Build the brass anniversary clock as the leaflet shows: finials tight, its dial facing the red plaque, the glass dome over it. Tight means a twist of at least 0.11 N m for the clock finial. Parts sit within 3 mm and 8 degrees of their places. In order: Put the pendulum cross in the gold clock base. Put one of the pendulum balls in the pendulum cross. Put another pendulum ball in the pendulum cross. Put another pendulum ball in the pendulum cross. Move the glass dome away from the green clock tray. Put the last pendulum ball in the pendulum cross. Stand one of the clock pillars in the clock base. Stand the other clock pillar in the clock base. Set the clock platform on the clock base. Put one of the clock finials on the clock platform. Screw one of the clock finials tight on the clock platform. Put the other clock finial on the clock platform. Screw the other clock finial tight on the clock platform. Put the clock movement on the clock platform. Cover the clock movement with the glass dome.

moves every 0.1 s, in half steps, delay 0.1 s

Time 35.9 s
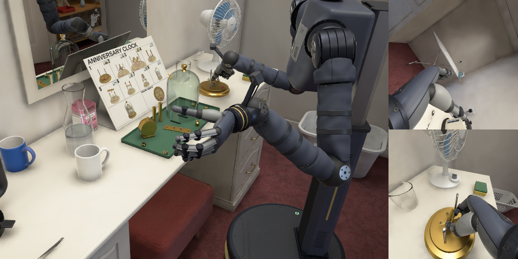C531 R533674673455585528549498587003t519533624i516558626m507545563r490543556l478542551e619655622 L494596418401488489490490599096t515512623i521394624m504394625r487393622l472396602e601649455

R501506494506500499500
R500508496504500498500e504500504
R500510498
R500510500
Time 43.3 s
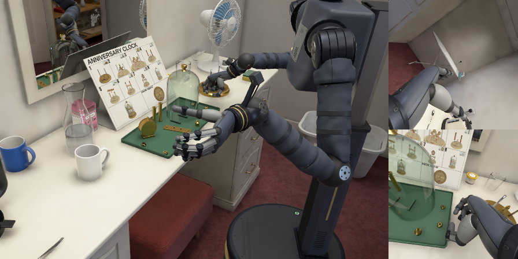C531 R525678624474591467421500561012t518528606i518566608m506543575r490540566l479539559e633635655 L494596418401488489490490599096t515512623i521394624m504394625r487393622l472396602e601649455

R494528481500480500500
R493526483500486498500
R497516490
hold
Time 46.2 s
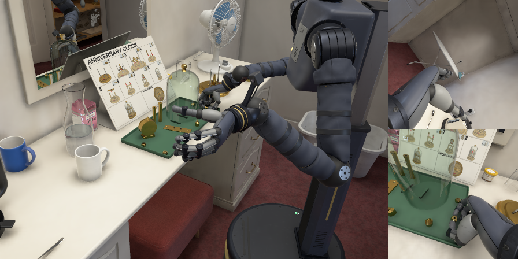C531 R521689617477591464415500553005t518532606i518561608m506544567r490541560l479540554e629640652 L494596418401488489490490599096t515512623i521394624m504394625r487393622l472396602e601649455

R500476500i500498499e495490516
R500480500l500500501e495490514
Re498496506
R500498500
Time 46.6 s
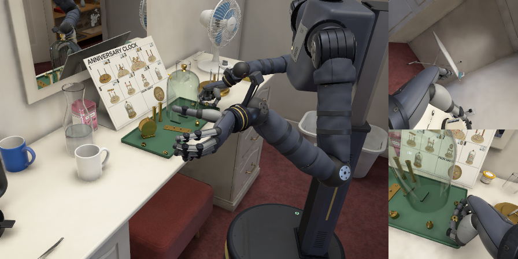C531 R521685617477591464415500553005t518533606i518561608m506543567r490541560l479541554e628638654 L494596418401488489490490599096t515512623i521394624m504394625r487393622l472396602e601649455

hold
Rt499500500r500500501
R503498506500502500500
R507494517500506500500
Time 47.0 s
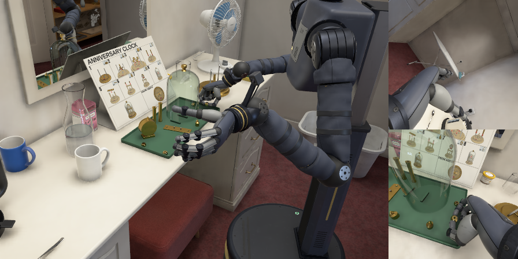C531 R522685618477591464415500553005t518532606i518561608m506543567r490541561l478540555e628638654 L494596418401488489490490599096t515512623i521394624m504394625r487393622l472396602e601649455

R508488525498514500500
R510486527498522500500
R512486525500528498500
R514488527500532498500
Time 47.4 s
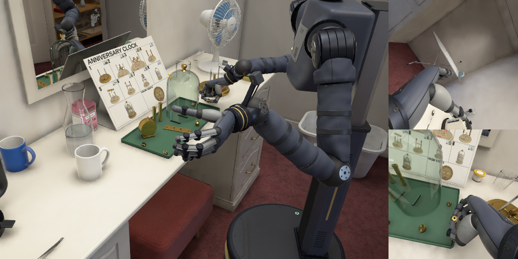C531 R524683623473590467424501565005t518532606i518561608m506543567r490541561l478540555e632639651 L494596418401488489490490599096t515512623i521394624m504394625r487393622l472396602e601649455

R514486527500536500500
R514486525500538498500
R514486523498538498500
R512488523498536500500t500502499i500497499e503520460
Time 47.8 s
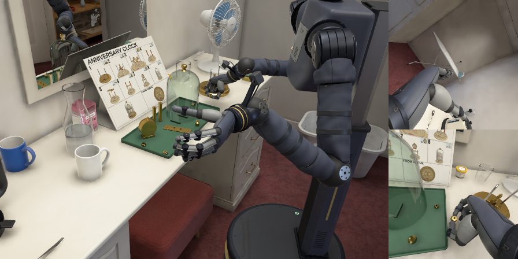C531 R526679629465590475445502583005t518532606i518561608m506543567r490541561l478540555e635644641 L494596418401488489490490599096t515512623i521394624m504394625r487393622l472396602e601649455

R512488521500536500500e499520460
R512488523500536498500e494522457
R512488521500536498500e490522457
R510490521498538500500e486520457
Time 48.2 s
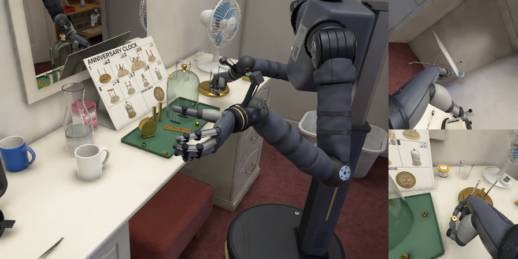C531 R529677635460591485469503595005t518532606i518561608m506543567r490541561l478540555e635648632 L494596418401488489490490599096t515512623i521394624m504394625r487393622l472396602e601649455

R510490521498538500500e481520458
R510492521500536498500r499500499e479520460
R510492521500536498500e477518462
R508492521498536500500e473516466
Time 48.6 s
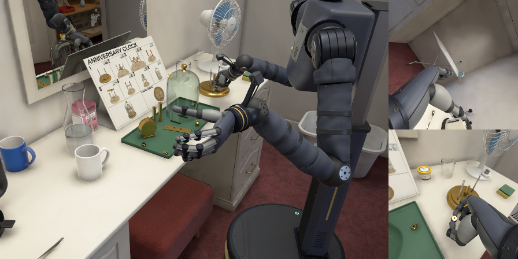C531 R531675640458590495497504600005t518532606i518561608m506543567r490541560l478540555e631652623 L494596418401488489490490599096t515512623i521394624m504394625r487393622l472396602e601649455

R508492521498536500500e472514478
R508492523500538500500e468510497
R508494525500538500500e468508501
R508494525498536500500e467508491
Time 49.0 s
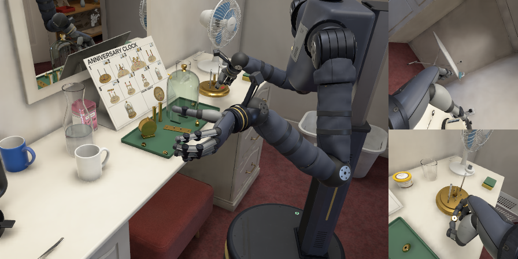C531 R533673645457590506525505597005t518532606i518561608m506543567r490541560l478540555e624655621 L494596418401488489490490599096t515512623i521394624m504394625r487393622l472396602e601649455

R508494525498536500500
R506496527498536500500
R506498529500536500500
R505498531500538500500
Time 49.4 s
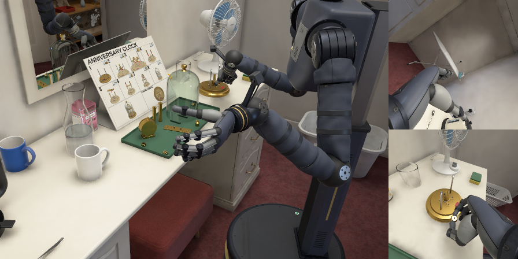C531 R535672651460590516550506586005t518532606i518561608m506543567r490541560l478540555e616656616 L494596418401488489490490599096t515512623i521394624m504394625r487393622l472396602e601649455

R503498534498536500500
R503498536498534500500e458502498
R501502538500530500500e463500505
R498506542500522500500e471500510
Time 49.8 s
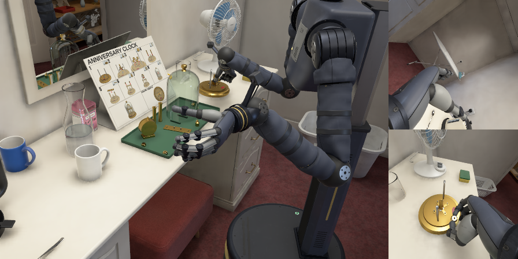C531 R536672659465590525570507571005t518532606i518561608m506543567r490541560l478540555e608657615 L494596418401488489490490599096t515512623i521394624m504394625r487393622l472396602e601649455

R494512542500514500500e479500512
R489518537
R490524525
R495526512
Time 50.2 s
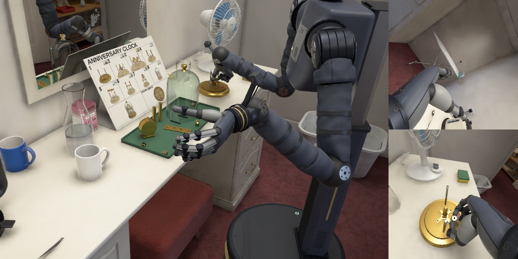C531 R534676667467590527574507566005t518532606i518561608m506543567r490541560l478540555e604657617 L494596418401488489490490599096t515512623i521394624m504394625r487393622l472396602e601649455

R498522502
hold
hold
R502500500
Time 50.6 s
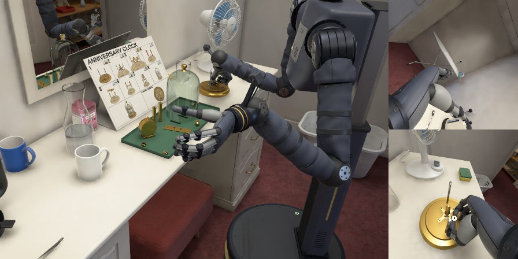C531 R534679667467590527574507567005t518532606i518561608m506543567r490541560l478540555e605657617 L494596418401488489490490599096t515512623i521394624m504394625r487393622l472396602e601649455

hold
R500502500498500502500
R500504500496500506500
R500506500495500508500
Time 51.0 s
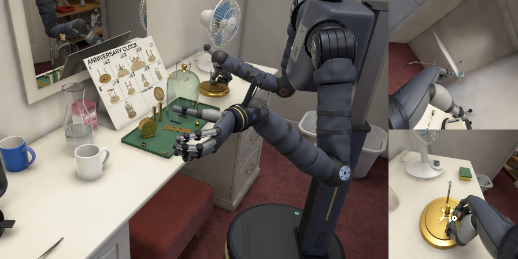C531 R534680667465590526574510566005t518532606i518561608m506543567r490541560l478540555e605657616 L494596418401488489490490599096t515512623i521394624m504394625r487393622l472396602e601649455

R500508500
R500508500
R500508500
R500508500
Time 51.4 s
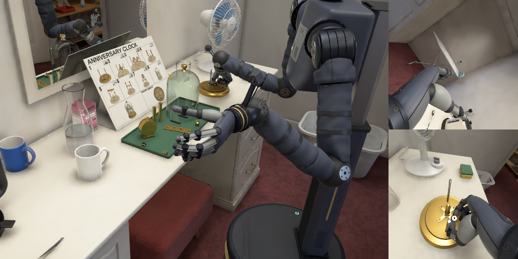C531 R533681667463590525574512566005t518532606i518561608m506543567r490541560l478540555e606657616 L494596418401488489490490599096t515512623i521394624m504394625r487393622l472396602e601649455

R500508500
R500506500
hold
hold
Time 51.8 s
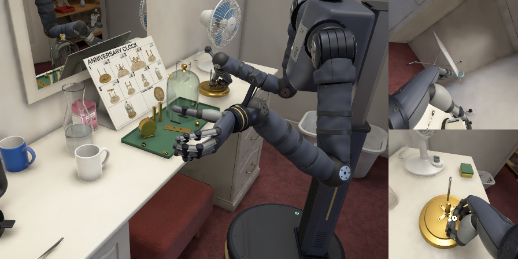C531 R533683667463590525574512566005t518532606i518561608m506543567r490541560l478540555e606657615 L494596418401488489490490599096t515512623i521394624m504394625r487393622l472396602e601649455

hold
Rt500501500i500499500
Rt499500500i500499500
Rt500498500i500501500
Rt500498500i500502499
hold
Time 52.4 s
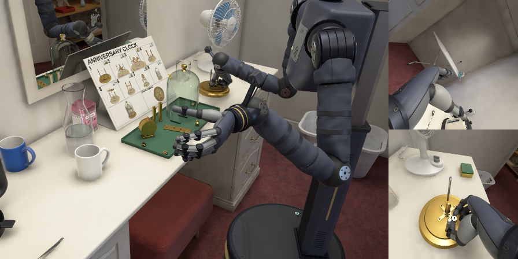C531 R533683667463590525574512566007t517530606i518562608m506544567r490541560l478540555e606657615 L494596418401488489490490599096t515512623i521394624m504394625r487393622l472396602e601649455

Ri500501500
R504496496m500500502r500500502l500500501
R511486493m500500504l500500502
R517474487m500500505r500501503
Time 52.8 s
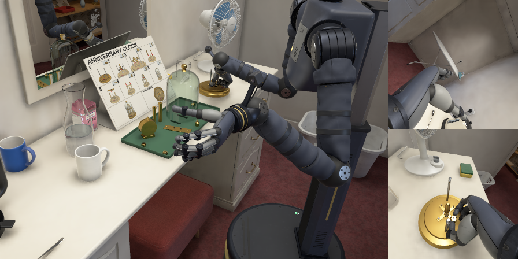C531 R535680666463590525574512566008t517530607i518563608m506543570r490541562l478540556e607657615 L494596418401488489490490599096t515512623i521394624m504394625r487393622l472396602e601649455

R521466484m500500504r500500502l500500502e516498501
R522466478500494500500r500500502
R518472471498484498500m500500502r500500502l500500501
R513482467498478496500r500500502l501500501
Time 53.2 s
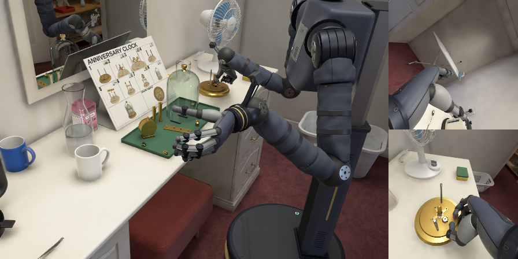C531 R539674662462590522570512570008t517530607i518563608m506543573r490541564l478540558e612657615 L494596418401488489490490599096t515512623i521394624m504394625r487393622l472396602e601649455

R509488467500476496500
R507494466500476496500r500499501
R507498466498480498500l500499501
R506500476498486498500r500499501
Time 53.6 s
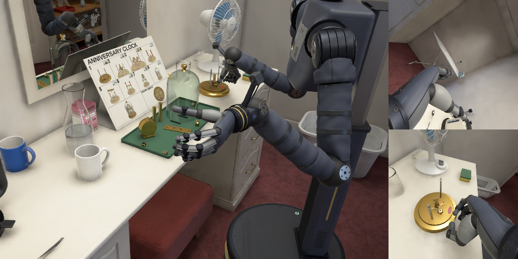C531 R540673654462591516558510581008t517530607i518563608m506543574r490541566l479540559e618656614 L494596418401488489490490599096t515512623i521394624m504394625r487393622l472396602e601649455

R503500488
hold
hold
hold
Rt500500501i500502502m500500501
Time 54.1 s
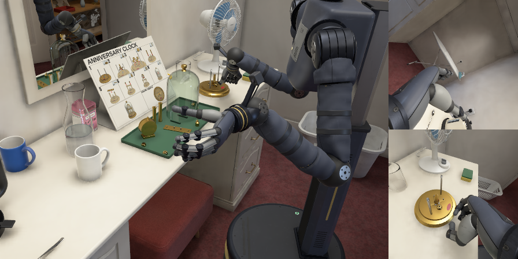C531 R541673652462591514555510583009t517530607i518564608m506543574r490540566l478539559e619656614 L494596418401488489490490599096t515512623i521394624m504394625r487393622l472396602e601649455

Rt501493509i499510511m499501510
Rt501480517i500524517m498515535
Rt501466516i502533514m499537547
Rt498468508i505531504m500558538
Rt498478500i506518499m502544517
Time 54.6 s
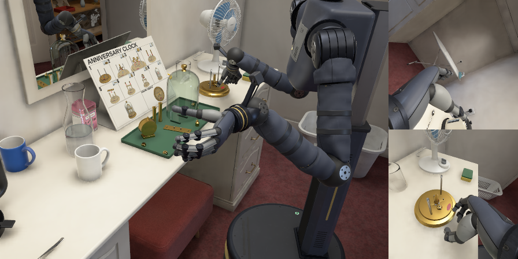C531 R541673653462591514555510583061t518504625i518594626m504565617r490540566l478539559e619656614 L494596418401488489490490599096t515512623i521394624m504394625r487393622l472396602e601649455

Rt497489498m502527502
Rm501512500
Rm500507500
hold
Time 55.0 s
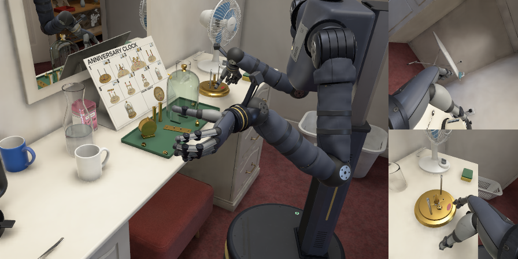C531 R541673652462591514555510583096t515488623i523606624m506605626r490540566l478539559e619656614 L494596418401488489490490599096t515512623i521394624m504394625r487393622l472396602e601649455

R494500498500498500500t500508501i500489501m500489499
R487498491500492500500t500516501i500485501m500488500e495500510
R481496486500484498500t500515501i500487500m500488500
R479496484500478496500t500513500i500489500m500488500
